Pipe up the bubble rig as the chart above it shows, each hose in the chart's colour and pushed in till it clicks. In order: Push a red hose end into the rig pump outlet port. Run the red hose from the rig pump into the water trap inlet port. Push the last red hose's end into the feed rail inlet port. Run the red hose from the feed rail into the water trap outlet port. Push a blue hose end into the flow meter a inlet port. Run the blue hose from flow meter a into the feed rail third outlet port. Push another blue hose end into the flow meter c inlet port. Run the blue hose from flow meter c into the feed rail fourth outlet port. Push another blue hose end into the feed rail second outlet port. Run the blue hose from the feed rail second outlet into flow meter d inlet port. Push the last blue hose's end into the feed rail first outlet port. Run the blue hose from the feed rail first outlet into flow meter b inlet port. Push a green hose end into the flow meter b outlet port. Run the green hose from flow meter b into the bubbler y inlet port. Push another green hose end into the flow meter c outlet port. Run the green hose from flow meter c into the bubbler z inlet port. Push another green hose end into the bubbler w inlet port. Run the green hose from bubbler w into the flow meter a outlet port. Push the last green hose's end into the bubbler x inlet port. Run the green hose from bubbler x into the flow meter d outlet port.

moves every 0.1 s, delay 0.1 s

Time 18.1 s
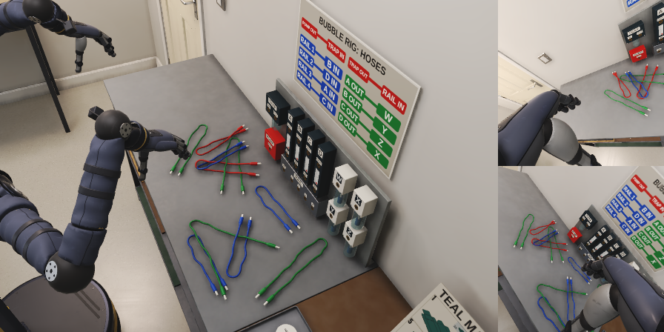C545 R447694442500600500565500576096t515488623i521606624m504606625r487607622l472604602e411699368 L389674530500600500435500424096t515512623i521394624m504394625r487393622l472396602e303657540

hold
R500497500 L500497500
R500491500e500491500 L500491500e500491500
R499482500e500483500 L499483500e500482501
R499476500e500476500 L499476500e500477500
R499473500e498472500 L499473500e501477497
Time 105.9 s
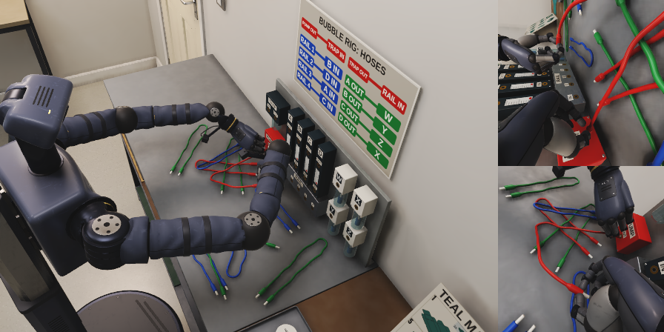C545 R512772493487595473491526596000t519536606i519556608m507545563r490543556l478542551e504716406 L513776542566568532457500590000t515464622i516443624m506457573r490459565l479461559e396736535

L500505500t500506502i499494502m500500501r500500501l500500501
Lt499510503i498490503l500500502
L500502501t499511503i497489503l500500502
Lt500504501i499496501m500500501
Lt500500499i500500499
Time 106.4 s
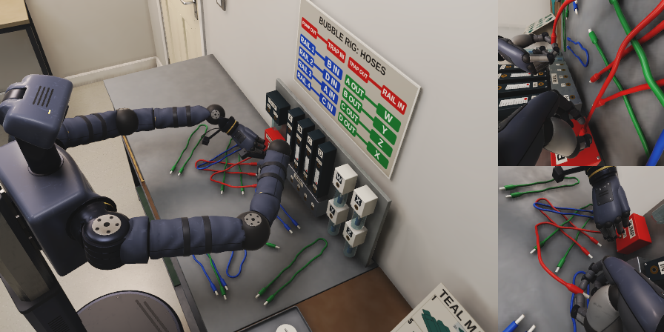C545 R512772493487595473491526596000t519536606i519556608m507545563r490543556l478542551e504716406 L513777542566568532456500590010t515471625i515436626m506456574r490460566l479461559e396737535

Lt500498499i500501499
Lt500499500
hold
L499499500
hold
hold
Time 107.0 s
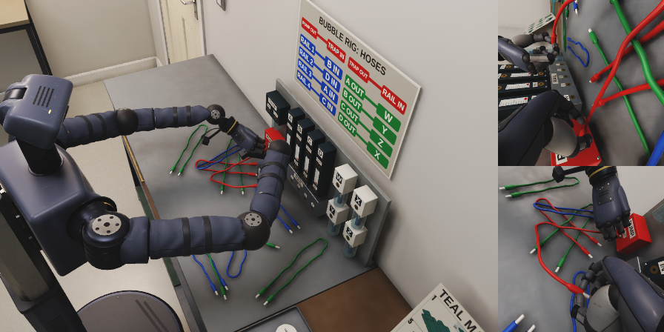C545 R512772493487595473491526596000t519536606i519556608m507545563r490543556l478542551e504716406 L513777542566568532456500590008t515470625i515437625m506456574r490460566l479461559e396737535

L500500500
hold
Lt500495500i500504500
L501500499
Lt500495500i501504500
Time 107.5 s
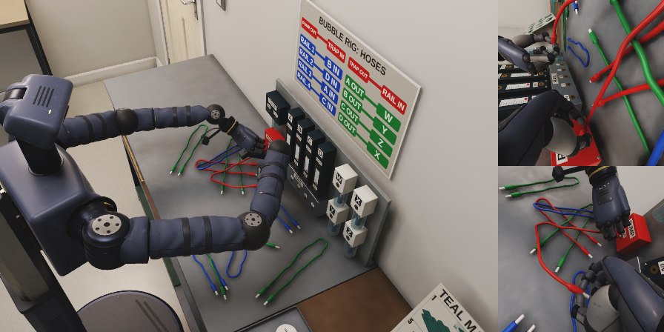C545 R512772493487595473491526596000t519536606i519556608m507545563r490543556l478542551e504716406 L513777542566568532456500590005t515467625i515439625m506456574r490460566l479461559e396737535

Lt500495500i501504500
Lt500500499i501504501
Li500504500
Lt500495499i500503499
Lt500489498i500506497m500500498r500500498l500500498
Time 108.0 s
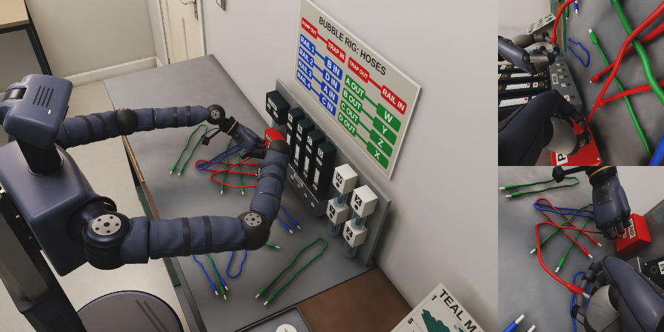C545 R512772493487595473491526596000t519536606i519556608m507545563r490543556l478542551e504716406 L513777542566568532456500590000t515466624i516444626m506456574r490460566l479461559e396736535

Lt501486496i501508496m500500497r500500497l501500497
Li502510496m500500497
Lt501485495i502514495m500500497r500500497l501499497
L502500500t503473488i505526487m500500497r499500497
L503500501t505462478i508537477m500500497l500500498
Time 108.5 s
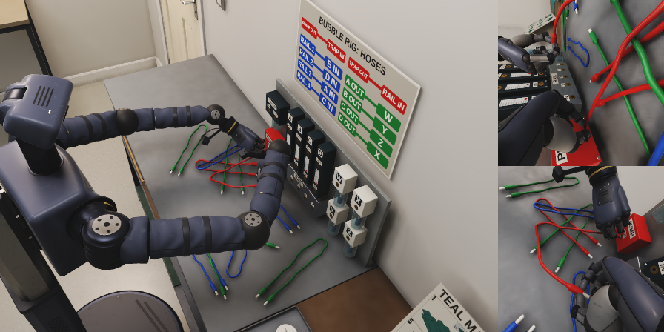C545 R512772493487595473491526596000t519536606i519556608m507545563r490543556l478542551e504716406 L513777542566568532456500590000t516461624i516444625m506456570r490460561l479460555e397736534

L504499502t505462478i508537477m500500497r500500497l500500498
L505500502m500500497l500500498
L506500503m500500497r500499497l500499498
Lm500500497
L506500503
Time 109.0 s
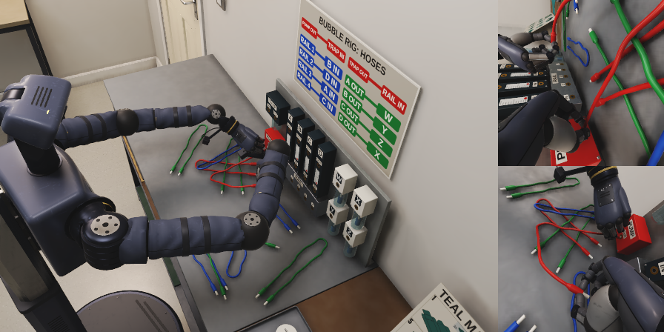C545 R512772492487595473491526596000t519536606i519556608m507545563r490543556l478542551e504716406 L514777542566568532457500590000t516460623i517444625m506456565r490459557l478459552e398736533

L506500503m500499498r500499499l500499499
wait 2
L506499505r499499499
L507498506
L508497507
L509498507
L510500507
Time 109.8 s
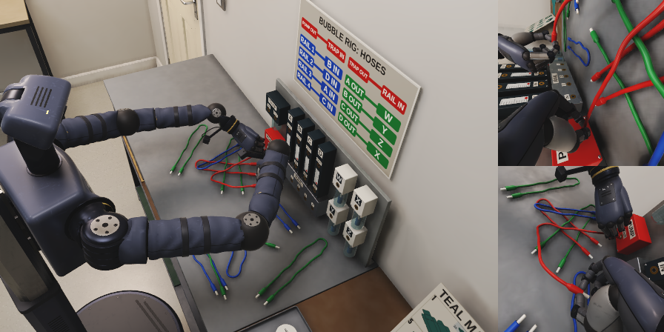C545 R512772492487595473491526596000t519536606i519556608m507545563r490543556l478542551e504716406 L514777542566569531457500590000t517460623i517444625m506455563r489458556l478458551e399736533

L510500508
L511500508
L512500508
L511500509
hold
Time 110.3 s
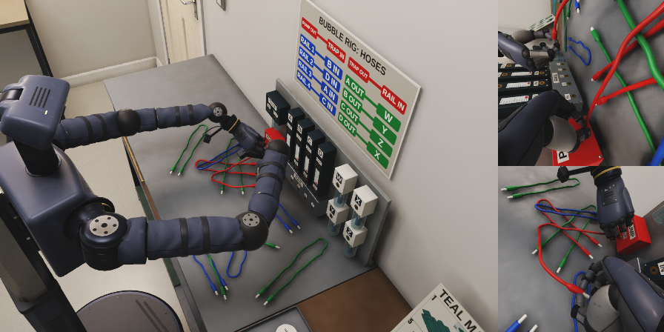C545 R511772492488595473491526596000t519536606i519556608m507545563r490543556l478542551e504716406 L515776543565569531458500591000t518460623i517443625m506455563r489458556l478458551e400735532

hold
hold
hold
hold
hold
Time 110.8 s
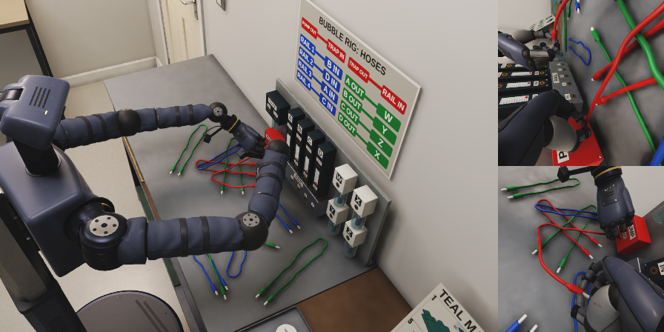C545 R511772492487595473491526596000t519536606i519556608m507545563r490543556l478542551e504716406 L515776543565569530458500591000t518460623i517443625m506455563r489458556l478458551e401735532

hold
L511500510
L511499510
L510499511
L509500509
hold
